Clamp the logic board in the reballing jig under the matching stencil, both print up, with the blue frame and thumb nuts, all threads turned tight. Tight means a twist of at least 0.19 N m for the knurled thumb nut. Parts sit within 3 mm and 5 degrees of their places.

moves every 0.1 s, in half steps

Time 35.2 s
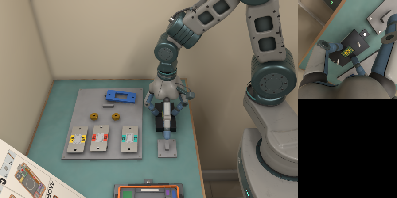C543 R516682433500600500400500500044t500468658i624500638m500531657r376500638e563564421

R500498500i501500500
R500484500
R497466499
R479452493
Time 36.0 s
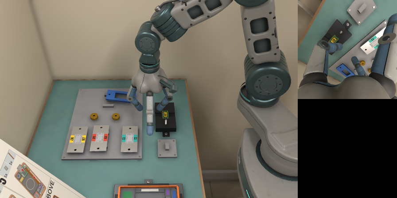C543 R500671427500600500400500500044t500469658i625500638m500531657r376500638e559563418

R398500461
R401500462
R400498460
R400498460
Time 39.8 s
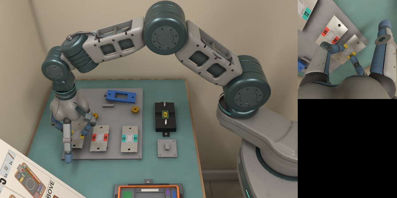C543 R445676407500600500400500501032t500475658i610500650m500526657r391500650e513584404

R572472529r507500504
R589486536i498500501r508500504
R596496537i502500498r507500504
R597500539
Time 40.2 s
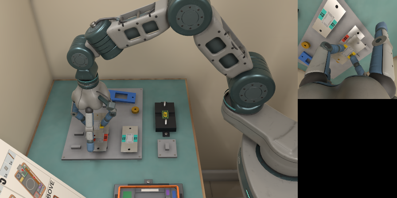C543 R462672413499600500400499501031t500476658i606500652m500526657r400500654e527574409

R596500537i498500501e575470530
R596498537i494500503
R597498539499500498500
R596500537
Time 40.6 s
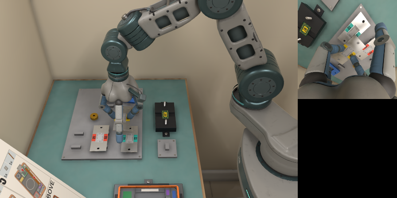C543 R480672420499600500400499501031t500476657i603500653m500526657r402500656e543568415

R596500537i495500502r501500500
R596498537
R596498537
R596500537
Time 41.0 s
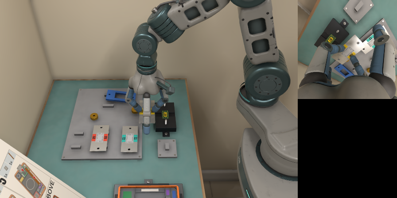C543 R500672427500600500400500501031t500476657i598500655m500526657r403500656e560563418

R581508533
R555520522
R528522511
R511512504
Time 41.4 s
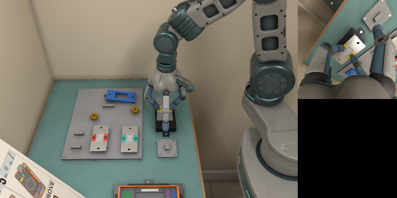C543 R515675433500600500400500501031t500476657i598500655m500526657r403500656e568562420

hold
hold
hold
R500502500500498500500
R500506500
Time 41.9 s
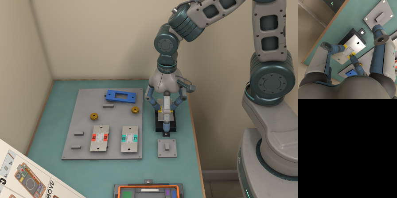C543 R516675433500600500400500500030t500476657i598500655m500525657r403500656e567562420

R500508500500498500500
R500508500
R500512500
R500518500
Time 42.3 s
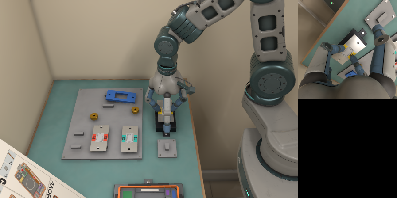C543 R516677433500600500400500499030t500476657i598500655m500525657r403500656e566562420

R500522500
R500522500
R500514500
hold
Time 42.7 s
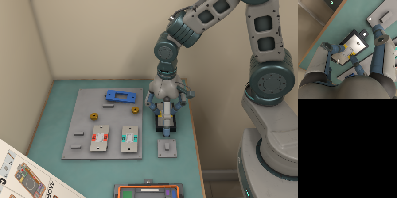C543 R516681433500600500400500499030t500476657i598500655m500525657r403500656e563563421

hold
Rt500504498i502500499m500492497r497500499
Rt500499499i511500494m500498499r488500493
Rt500494500i520500488m500504500r483500490
Rt500492501m500506501r480500487
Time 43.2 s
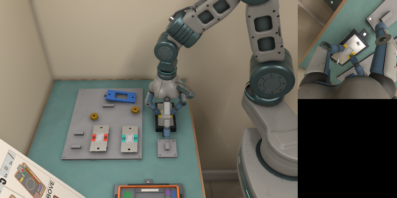C543 R516681433500600500400500499032t500475657i607500650m500525656r393500651e563563421

Rt500492501i513500491m500508501r483500487
Rt500494501i510500492m500505501r490500492
Rt500498500m500502500r494500495
Rt500501500
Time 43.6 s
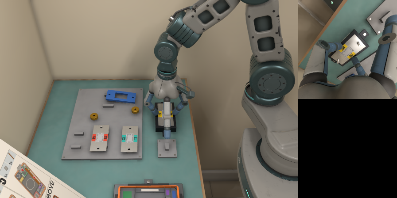C543 R516682433500600500400500499046t500467658i622500640m500532658r377500639e563563421

hold
hold
R500492500
R500476500
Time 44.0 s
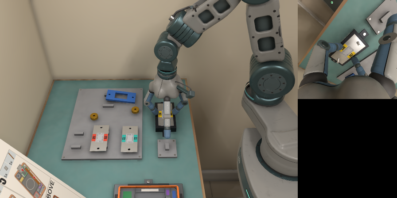C543 R516680433500600500400500499045t500468658i624500639m500532657r376500638e563563421

R493460504500492500500
R481446512501478502500
R466454521499464503500
R456474528500452504500
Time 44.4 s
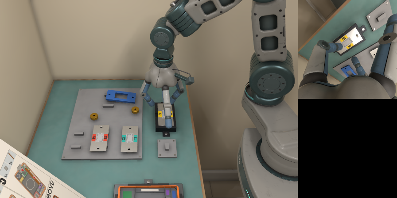C543 R511671436499600500402498481045t500468658i624500638m500532657r376500638e567562420

R449492532502442504500
R446498531503440505500e470518520
R446500531503440505500
R447500533503440505500
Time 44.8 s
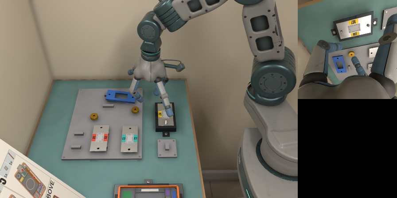C543 R500671443496600499419496441045t500468658i624500638m500532657r376500638e561565424

R447498533505440506500
R447498533505440506500
R448498535505442506500
R445498534505442506500
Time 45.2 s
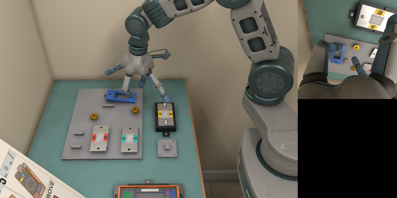C543 R489670450492600500451496413045t500468658i624500638m500532657r376500638e554569428

R447498533505442506500
R448498530507442505500
R456504528507450505500
R468512520504462504500
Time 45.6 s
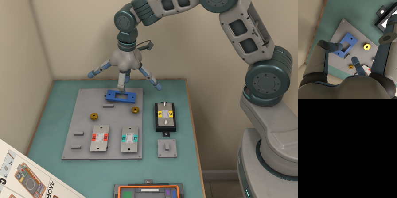C543 R480670456489599500485498401045t500468658i624500638m500532657r376500638e547573431

R481512512504478503500
hold
hold
hold
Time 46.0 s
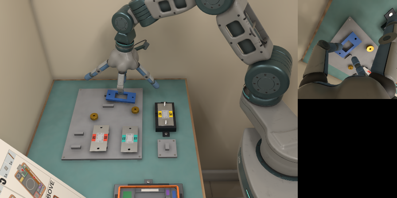C543 R478672457488599500494500400045t500468658i624500638m500532657r376500638e545575432

hold
R498516501501500502500
R496534500502500504500
R496542500
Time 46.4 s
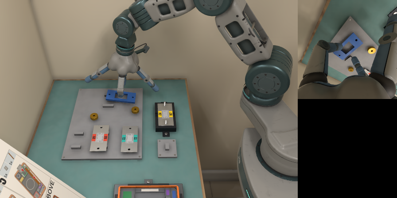C543 R477676458487599501494500400045t500468658i624500638m500532657r376500638e544576432

R496538500
R497530499
R498520501
R498510501
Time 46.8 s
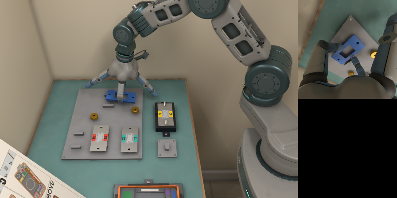C543 R476682458487599501494500400045t500468658i624500638m500532657r376500638e541578433

hold
hold
hold
Rt500512500m500488500
hold
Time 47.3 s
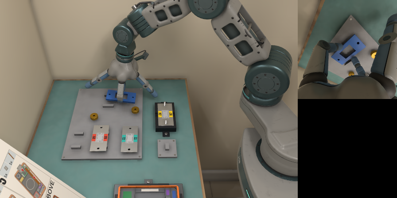C543 R476682458487599501494500400041t500471658i624500638m500530658r376500638e541578433

Rt500502499m500497499
Rt500505497i498500502m500493497r502500501
Rt500507496i493500506m500489495r506500505
Rr507500506
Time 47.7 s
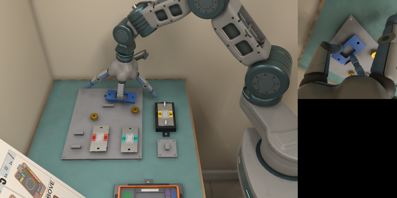C543 R476682458487599501494501400032t500475657i622500640m500526657r378500640e541578433

R502498499i493500505r507500505
R502492499i493500505r507500505
R502478499i493500505r507500505
R500464500i493500505r507500505
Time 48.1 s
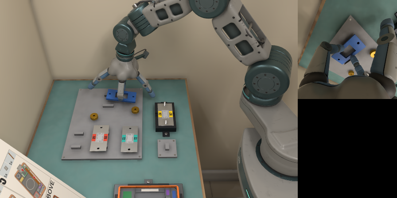C543 R477680458487599501494500400032t500475657i613500647m500526658r387500646e542577433

R507458496500506500500i493500505r507500505
R517460489497520499500i493500504r507500504e529482490
R528470484496530497500i493500504r507500504
R532484480496534496500r508500504
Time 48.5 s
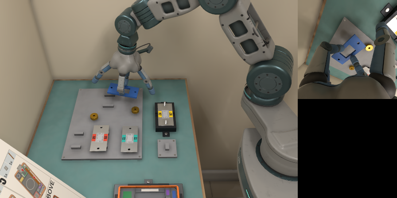C543 R480672456487599502482499402032t500475657i604500653m500526658r395500652e547574431

R532496480496536496500i495500503r507500504
R532500480495536498500
R532500480495536498500
R534498479496536496500
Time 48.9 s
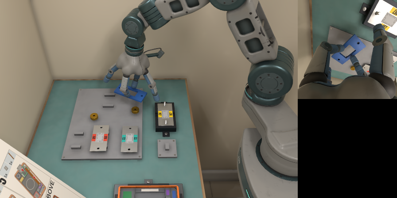C543 R487672451489599501457497410032t500475657i600500655m500526658r401500655e552570428

R534500479496538496500
R534500479496538496500
R532498480496536497500
R532498480496536497500
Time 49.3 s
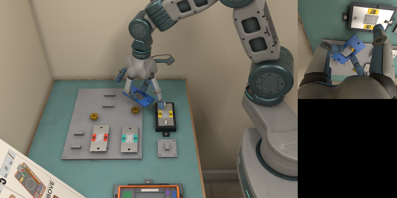C543 R494672447492600501434496425032t500475657i599500655m500526658r402500656e556567426

R534500479496536497500
R535500480497536495500
R532500480497536495500
R532500480497536495500
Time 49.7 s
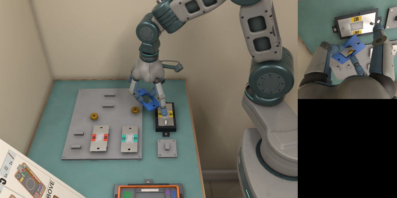C543 R501672443495600501417496445032t500475657i599500655m500526658r402500656e560565424

R534498479498536496500
R534498479498536496500
R532500480498538496500
R532500480498538496500
